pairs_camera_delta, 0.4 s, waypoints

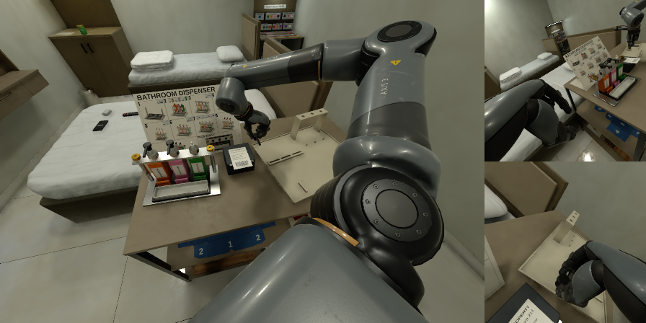R 53 -107 644, 0 62 78, 91 -32 26, 15, tips 16 32 123, 25 65 125, 6 62 124, -14 43 56. L -629 64 294, 34 58 74, -15 81 -57, 12, tips 17 -26 124, 25 -67 125, 6 -44 75, -13 -40 66. Base. Head -38 48. Camera 565, 0 -67 -74

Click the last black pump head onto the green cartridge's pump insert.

R: position x=-140 y=+3 z=-71 rotation rx=-2.2 ry=+2.4 rz=+3.0 grip=-14 thumb thumb_x=+6 thumb_y=+36 thumb_z=-17 index index_x=-2 index_y=-21 index_z=-8 middle middle_x=+0 middle_y=-17 middle_z=-8 ring ring_x=+0 ring_y=+0 ring_z=+0 | L: position x=+0 y=+0 z=+0 grip=+1 thumb thumb_x=+1 thumb_y=+0 thumb_z=+0 index index_x=+0 index_y=+1 index_z=+0 middle middle_x=+0 middle_y=+0 middle_z=+0 ring ring_x=+0 ring_y=+0 ring_z=+0 | base forward=+0 left=+0 turn_left=+0.0
